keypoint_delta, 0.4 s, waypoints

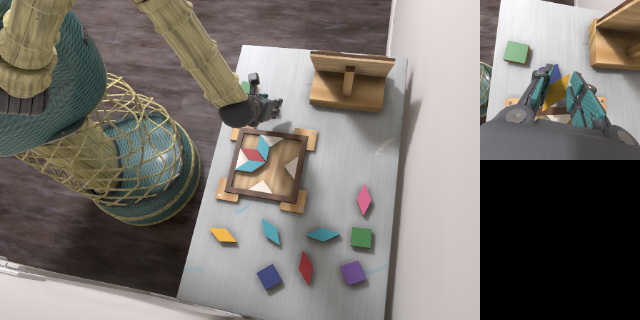R -84 995 576, 25 83 50, 89 0 -45, 33. Camera 1077, -15 91 38, 99 17 0

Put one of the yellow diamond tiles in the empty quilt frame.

R479500362481502496470502520
